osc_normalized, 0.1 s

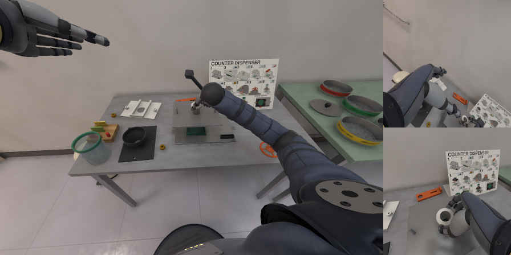R 597 -234 177, 44 31 -84, 58 -81 1, 30, tips 15 15 124, 15 76 125, 6 45 62, -10 42 56, -22 42 51. L 509 57 493, 46 -77 -44, -85 -52 2, 96, tips 15 12 123, 21 -106 124, 4 -106 125, -13 -107 122, -28 -104 102. Base. Head -21 47. Camera 125 -28 567, 64 -24 -73, -35 -94 0

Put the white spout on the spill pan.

[0.003, 0.001, -0.020, 0.000, 0.000, 0.000, 0.69, 0.000, 0.000, 0.000, 0.000, 0.000, 0.000, 0.000, 0.000, 0.000, 0.000, 0.000, 0.000, 0.000, 0.000, 0.000, 0.000, 0.000, 0.000, 0.000, 0.000, 0.000, -1.00, 0.000, 0.000, 0.000, 0.000, 0.000, 0.000, 0.000, 0.000, 0.000, 0.000, 0.000, 0.000, 0.000, 0.000, 0.000, 0.000, 0.000, 0.000, 0.000, 0.000]
